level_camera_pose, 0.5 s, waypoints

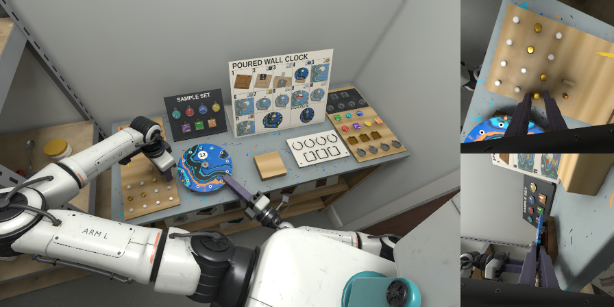R 16 702 328, -72 0 69, 0 100 0, 6. L -203 710 347, -1 100 0, -72 0 69, 27. Base. Camera 744, 3 85 53, 100 -4 0
R504675332428500569500600500006 L449678337499600500428500569027 B500500500

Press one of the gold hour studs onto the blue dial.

R504675332427500569500600500000 L449679337499600500428499569000
